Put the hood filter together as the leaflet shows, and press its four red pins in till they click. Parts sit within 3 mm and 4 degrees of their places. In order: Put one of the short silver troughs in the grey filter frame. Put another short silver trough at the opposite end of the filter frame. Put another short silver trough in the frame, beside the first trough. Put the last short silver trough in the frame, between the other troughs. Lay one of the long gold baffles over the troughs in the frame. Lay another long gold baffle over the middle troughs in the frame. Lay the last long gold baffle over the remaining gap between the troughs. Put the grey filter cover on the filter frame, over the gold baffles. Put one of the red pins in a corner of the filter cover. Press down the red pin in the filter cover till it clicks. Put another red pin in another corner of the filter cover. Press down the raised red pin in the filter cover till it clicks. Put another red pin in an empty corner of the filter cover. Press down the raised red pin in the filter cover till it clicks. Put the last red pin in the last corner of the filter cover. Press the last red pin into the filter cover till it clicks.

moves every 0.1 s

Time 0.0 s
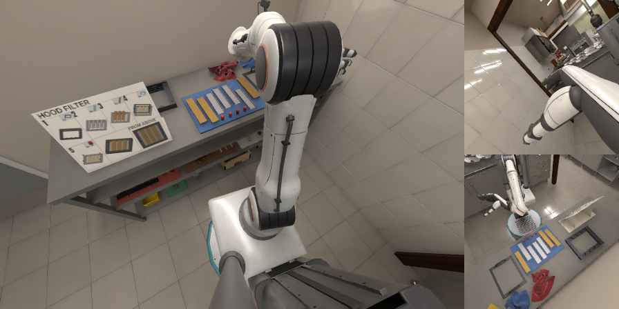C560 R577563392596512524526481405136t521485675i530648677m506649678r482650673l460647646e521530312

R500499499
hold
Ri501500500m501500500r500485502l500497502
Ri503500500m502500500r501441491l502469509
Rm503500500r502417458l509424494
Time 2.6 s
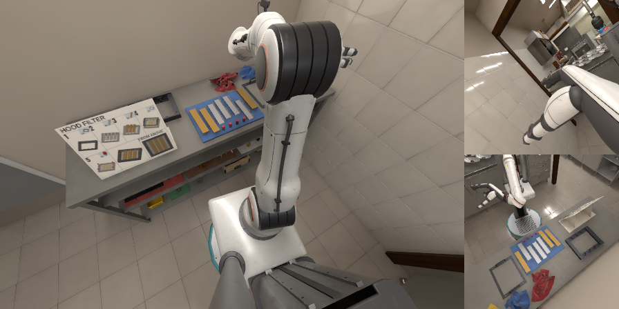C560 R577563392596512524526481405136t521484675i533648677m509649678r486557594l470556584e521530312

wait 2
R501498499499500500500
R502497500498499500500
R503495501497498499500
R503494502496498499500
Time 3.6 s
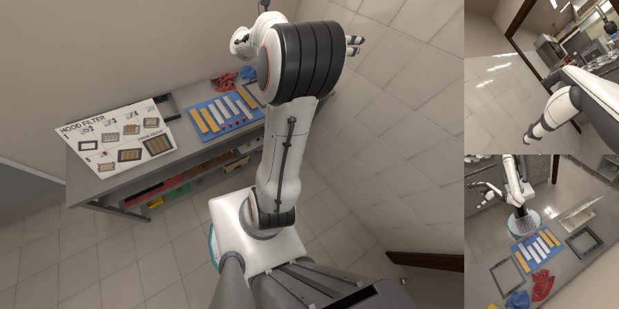C560 R579559395595512528530469410136t521484675i533648677m509649678r486557594l470556584e522529310

R505489507491496498500
R506489508490496497500
R506488508489496497500
R505487510488495496500
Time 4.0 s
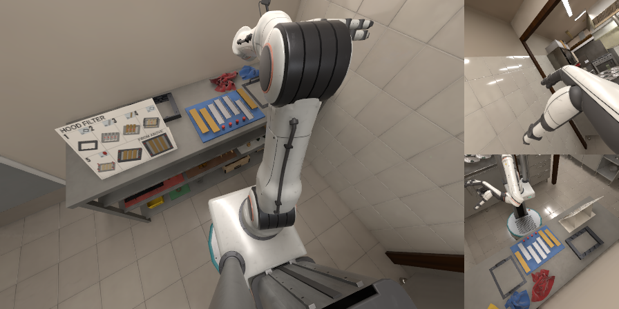C560 R581554400594513531534455418136t521484675i533648677m509649678r486557594l470556584e522528309

R504486511488495496500
R504486512487495496500
R505487513485494495500
R504488513484494495500
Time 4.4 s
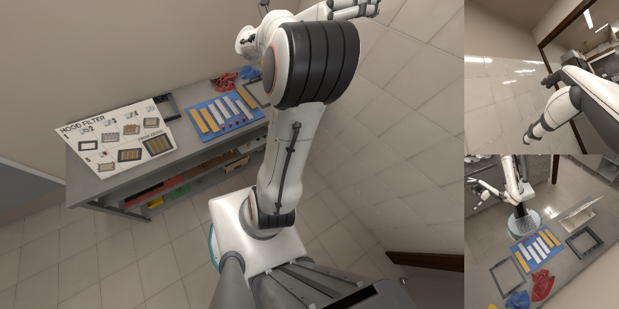C560 R583549406592514535536436432136t521484675i533648677m509649678r486557594l470556584e523527306

R503487514484495494500
R502487515483495493500
R502489516482494493500
R501490516481494493500
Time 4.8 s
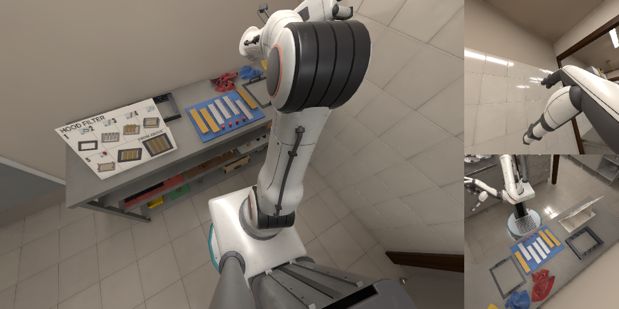C560 R584544413591516538533417455136t521484675i533648677m509649678r486557594l470556584e524526303

R499490517480494492500
R498492517479494491500
R498494517479494491500
R497496517479494491500
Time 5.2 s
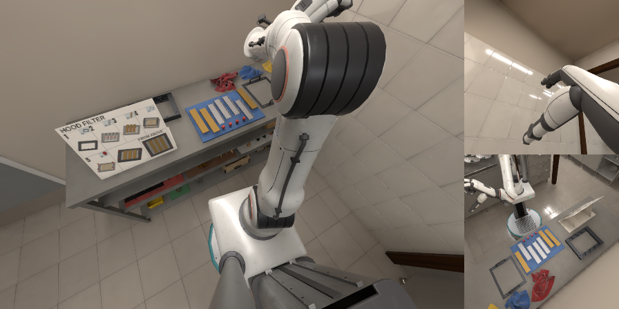C560 R584540422590517540524404486136t521484675i533648677m509649678r486557594l470556584e525525299

R495498517478494490500
R494500517477494488500
R494502516477494488500
R493505515477494487500
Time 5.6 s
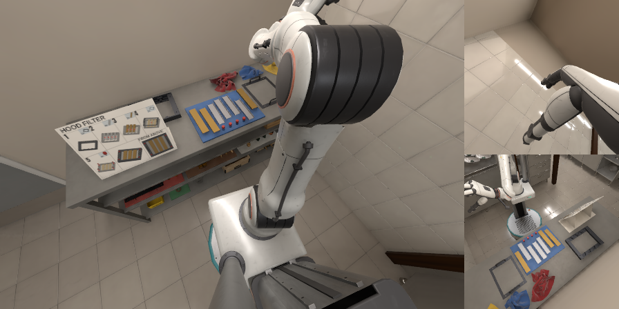C560 R581540430590516541507403522136t521484675i533648677m509649678r486557594l470556584e526524295

R492507514476494486500
R491510513476494486500
R491512511476494486500
R491516509475494485500
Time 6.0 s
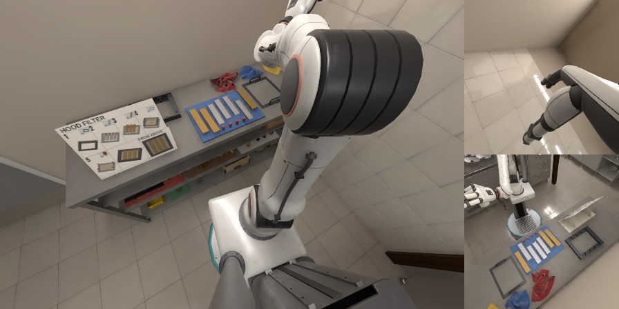C560 R578544436590511543484418556136t521484675i533648677m509649678r486557594l470556584e526524290

R491521510475493486500
R490533514476492490500
R488553520477491497500
R486573526477490505500
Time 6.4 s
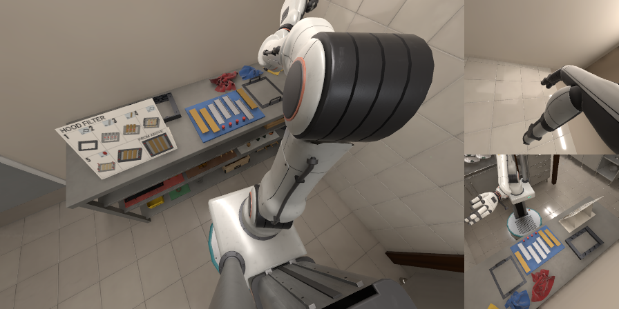C560 R573560444587514548466447578136t521484675i533648677m509649678r486557594l470556584e527523290

R484585526478490510500
R482582522480490512500
R479569518482490514500
R477553516484491515500
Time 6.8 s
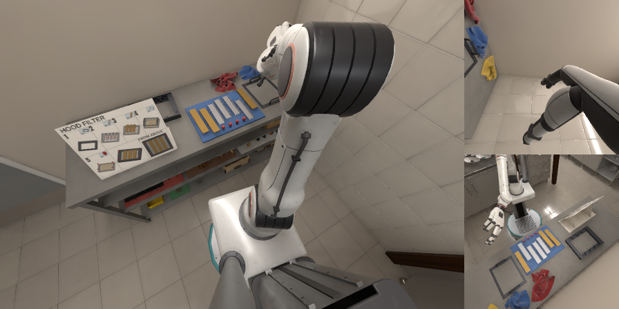C560 R564596454576542550461468586136t521484675i533648677m509649678r486557594l470556584e527526301

R474543515486491515500
R472538513488491515500
R471537510487491516500
R471535507487492516500
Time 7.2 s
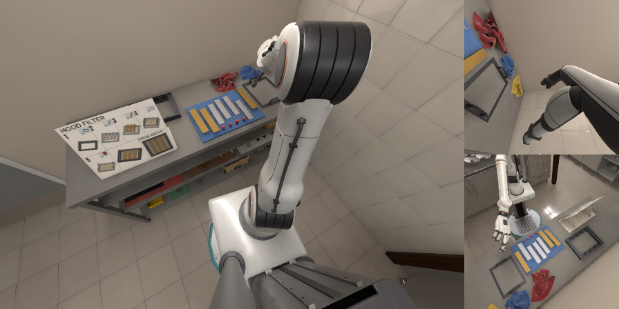C560 R553614459561563548456476587136t521484675i533648677m509649678r486557594l470556584e528529310

R471533504487493515500
R469531501487493515500
R468527499487493514500
R468524497487493513500
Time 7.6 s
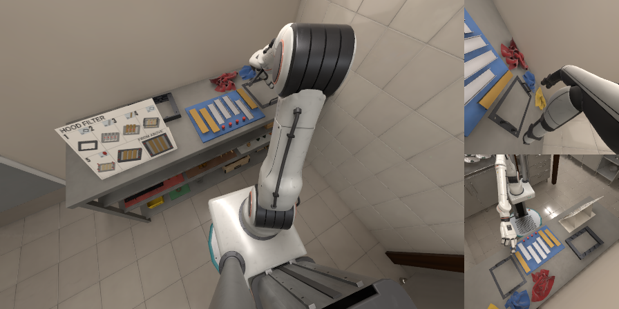C560 R538632460538585537450485585136t521484675i533648677m509649678r486557594l470556584e529532318

R471521495487491511500
R476519493487488507500
R482518491488485503500
R486517490490483501500
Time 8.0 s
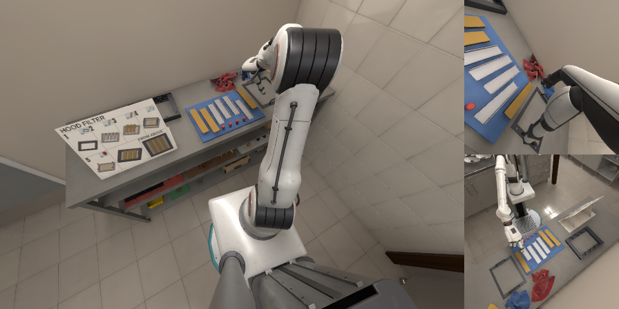C560 R527642456525594524436497577136t521484675i533648677m509649678r486557594l470556584e530536325

R488515489491482501500
R490514488491482501500
R491513488491483501500
R492511487492483501500
